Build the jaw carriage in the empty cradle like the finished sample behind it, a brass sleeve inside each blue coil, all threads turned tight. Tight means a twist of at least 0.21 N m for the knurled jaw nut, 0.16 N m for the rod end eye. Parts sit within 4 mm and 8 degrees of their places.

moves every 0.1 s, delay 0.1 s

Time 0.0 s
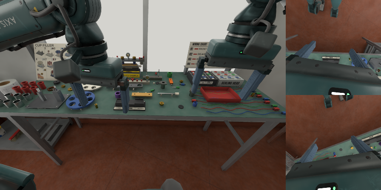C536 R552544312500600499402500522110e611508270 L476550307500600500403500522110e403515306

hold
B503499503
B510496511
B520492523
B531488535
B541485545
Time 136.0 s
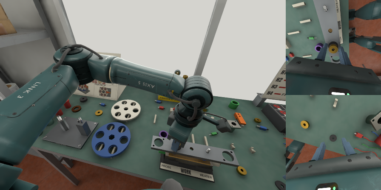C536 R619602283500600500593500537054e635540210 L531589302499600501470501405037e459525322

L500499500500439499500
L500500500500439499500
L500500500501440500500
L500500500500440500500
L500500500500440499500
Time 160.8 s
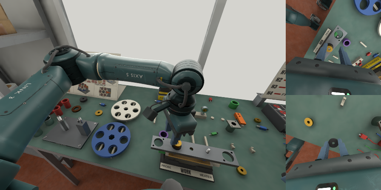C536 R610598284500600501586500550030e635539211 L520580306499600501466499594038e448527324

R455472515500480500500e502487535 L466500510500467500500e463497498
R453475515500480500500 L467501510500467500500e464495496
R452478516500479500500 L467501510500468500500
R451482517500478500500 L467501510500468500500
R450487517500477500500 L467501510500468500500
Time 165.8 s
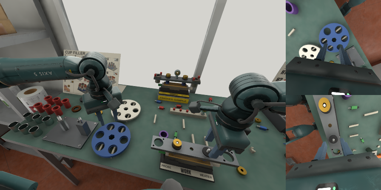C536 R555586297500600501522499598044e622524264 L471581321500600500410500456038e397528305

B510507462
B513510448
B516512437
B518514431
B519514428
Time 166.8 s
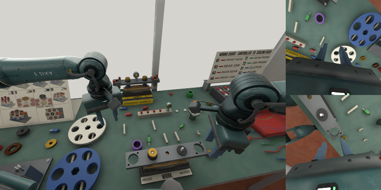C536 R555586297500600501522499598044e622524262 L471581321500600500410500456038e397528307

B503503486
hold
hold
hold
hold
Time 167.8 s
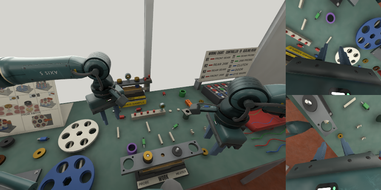C536 R560593305500600500505500600048e623530264 L474582324500600500425500434035e401528308

R508526511500494500500 L513503511500468500500
R502516504 L513503511500468500500e515496509
R500506501 L514503511500469500500e513495508
L514502511500468499500e515497508
L514503511500468499500e515499508
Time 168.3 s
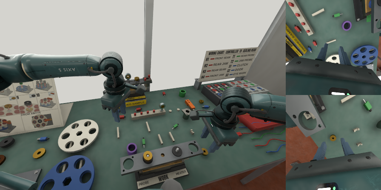C536 R563602309500600500497500600048e623534265 L482584330500600500480500402035e408527313

R500500500 L513503511500468500500e513498507
L513503511500468500500e515497507
L514503511500469500500
L514503511501469500500
L513503511501468500500
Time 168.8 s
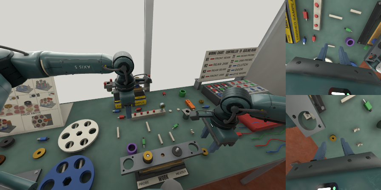C536 R563602309500600500497500600048e623534265 L489585335500600500531500405035e416526317

L513503511500468500500
L514503511500468500500
L514503511500469499500
L514503512500468499500
L513503512500468500500
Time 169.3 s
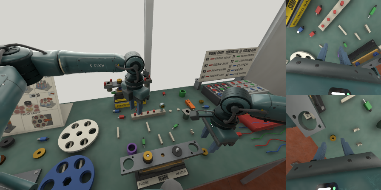C536 R563602309500600500497500600048e623534265 L497587342500600500582500443035e424526320

L513503511500468500500
L514503511501469500500e515496503
L514503511501468500500
L514503511500468500500
R500500500500499500500 L513503511500468500500
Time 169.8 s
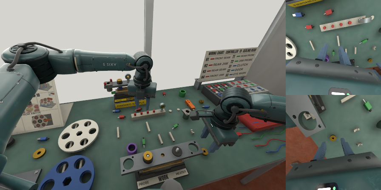C536 R563602309500600500497500600048e623534265 L503589347500600500600500493035e433526322

L513503511500469500500
L513503511500469500500
L513504511500468500500
L513504511500468500500
L514503511500469500500
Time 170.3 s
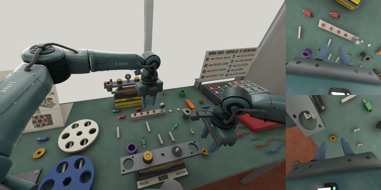C536 R563602309500600500496500600048e623534265 L510591353500600500587500549035e442527323

L514502512500468500500
L514503511501468500500
L513503511501468500500
L513503511500469500500
L513503512500468500500
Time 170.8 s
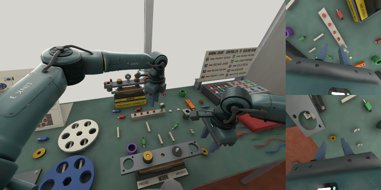C536 R563602309500600500496500600048e623534265 L518592359500600500545500589035e453528323

L514504511500468500500
L514503511500469500500
L513503510500470500500
L511502509501475500500
L508502507501481500500
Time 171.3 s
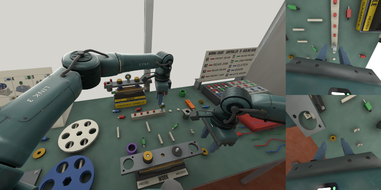C536 R563602309500600500496500600048e623534265 L525594365500600499490501599035e464531322

L504501504500490500500
hold
hold
hold
R503510498
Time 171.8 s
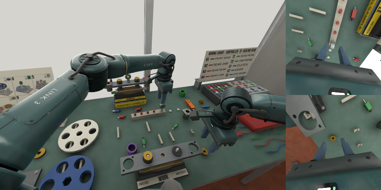C536 R563602309500600500496500600048e623534265 L527594366500600500477500597035e466531322

R506520497
R506529498e501509499
R504532500
R501527500
R500519500
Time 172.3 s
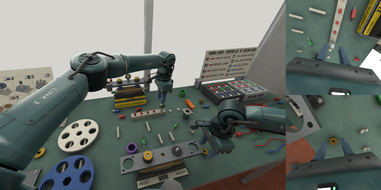C536 R565615308500600500496500600048e623539265 L526594366500600500478500597035e466531321

R500510500
hold
hold
hold
R500500500500500500460
R500500500500500500460
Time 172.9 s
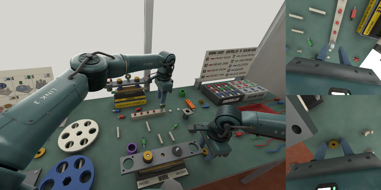C536 R565618308500600500496500600042e623540265 L526594366500600500478500597035e466531322

R500500500500500500460
R500500500500500500463
hold
hold
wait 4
R500487500
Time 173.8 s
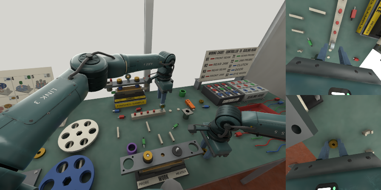C536 R565618308500600500496500600027e623540265 L526594366500600500478500597035e466531322

R498473501500498500500
R491464506500488499500
R485462512500478499500
R480463515500472500500
R479465515500470500500
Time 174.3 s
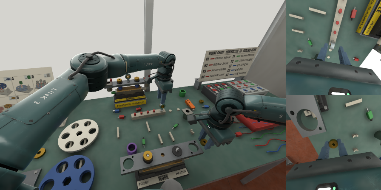C536 R560601312500600500469500595027e620533269 L526594366500600500478500597035e466531321

R480468513500469500500e483483517
R481470512500470500500
R481473509500470500500
R482477507500470500500
R483480504500469499500
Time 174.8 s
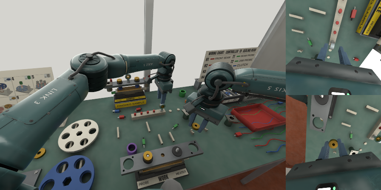C536 R549586318500600500423500564027e612526276 L526594366500600500478500597035e466531322

R484481502500469500500
R484484500500470500500
R485488498500470500500
R485491495500469500500e492493505
R487494492500470500500e493495504
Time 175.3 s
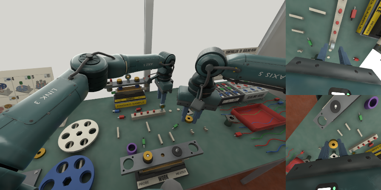C536 R540578317500600500400500507027e607523280 L526594366500600500478500597035e466531321

R488496490500470499500
R488499488500470500500
R488501486500469500500
R489504484500469500500
R490507481500470499500
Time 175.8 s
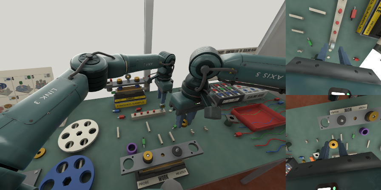C536 R535578311500600500409500458027e604524282 L526594366500600500478500597035e466531322

R491511479500470499500
R492513477499470500500e499506502
R493513477499471500500e501505501
R494512480500475500500
R495509485500481500500
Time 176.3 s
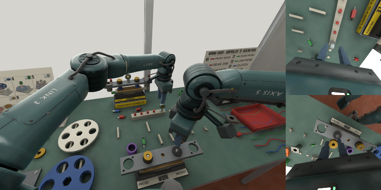C536 R531584300500600500443500418027e604527284 L526594366500600500478500597035e466531322

R497505491500489500500
hold
hold
R500500500
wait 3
R500506500499500500500
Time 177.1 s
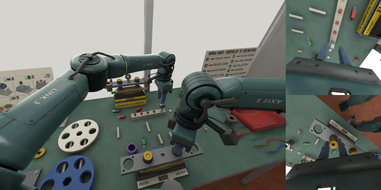C536 R530585297500600500451500413027e604528284 L526594366500600500478500597035e466531322

R500512500
R500513500
R500510499
R500506499
hold
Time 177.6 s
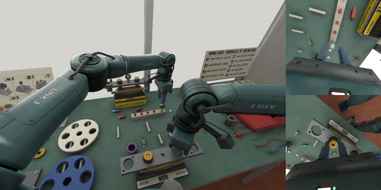C536 R530590297500600499451499413027e604531284 L527594366500600500478500597035e466531322

hold
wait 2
R500504500499524500500
R500504500499548500500
R500504500500558500500e498496500
R500504500500560500500e498495500
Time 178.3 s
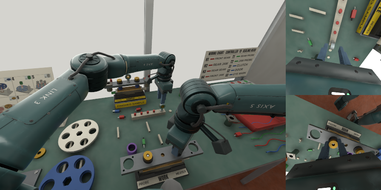C536 R530590297500600499419500442027e603530285 L526594366500600500478500597035e466531322

R500504500500560500500e498496500
R500504500500560500500e498496500
R500504500500560500500
R500503500500560500500
R500503500500560499500
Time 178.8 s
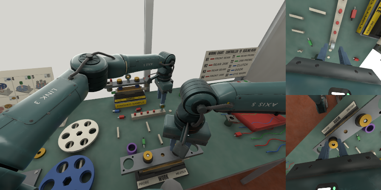C536 R530590297500600499411500545027e603527284 L526594366500600500478500597035e466531322

R500503500500560499500
R500503500500560500500e498495500
R500503500500560500500
R500503500500560500500
R500502500500560500500e499493499
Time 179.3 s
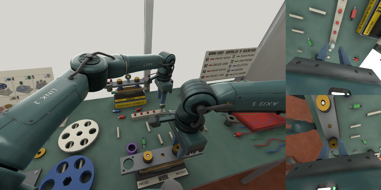C536 R530590297500600499498501600027e603525284 L526594366500600500478500597035e466531322

R500502500500560500500
R500502500500560500500
R500502500500560500500
R500502500500560499500e497492500
R500502500500560499500
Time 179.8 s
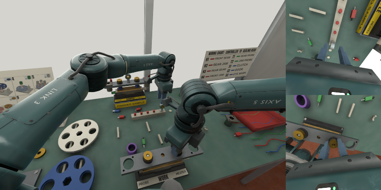C536 R530590297500600499592500539027e602521283 L526594366500600500478500597035e466531322

R500501500500560500500
R500501500500560500500
R500501500500560499500e497490499
R500501500500560499500
R500501500500560499500
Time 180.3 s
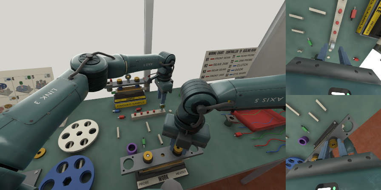C536 R530590297500600499577499437027e601517283 L526594366500600500478500597035e466531322

R500501500500559499500
R500501500500555499510
R500501500500535499500
R500501500500514500500
hold
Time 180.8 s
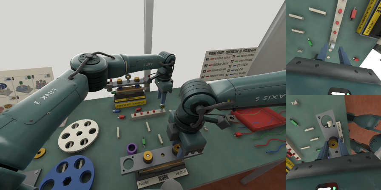C536 R530590297501600499514499401037e600514282 L526594366500600500478500597035e466531322

hold
hold
R500500500500475500500e500500500
R500500500499451500500
R500500500499440500500
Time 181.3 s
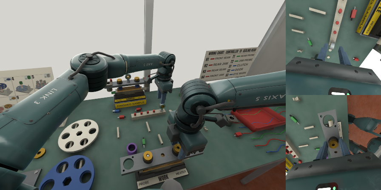C536 R530590297500600498555498417037e601515282 L526594366500600500478500597035e466531322

R500500500500440500500
R500500500500440500500
R500500500500440501500e501507501
R500500500500440501500
R500500500500439500500
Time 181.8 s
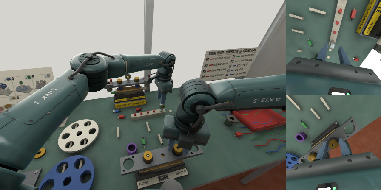C536 R530590297500600499599500512037e602520283 L526594366500600500478500597035e466531322

R500500500500439500500
R500500500500440500500e500505501
R500500500500440501500
R500500500500439500500
R501500500500439500500
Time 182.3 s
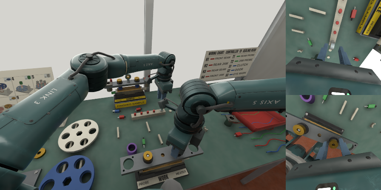C536 R530590297501600499534501594037e603524284 L526594366500600500478500597035e466531322

R500500500499440500500e500504501
R500500500499440500500
R500500500500440500500
R500501500500440501500
R500501500499440501500e501504500
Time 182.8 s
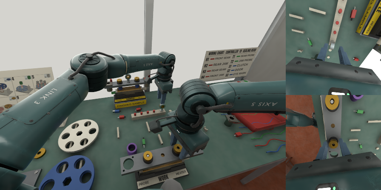C536 R530590297500600499431501573037e603527284 L526594366500600500478500597035e466531322

R500500500500440500500
R500500500500440500500
R500500500500439500500
R500500500500440500500
R500500500500440500500e501502500
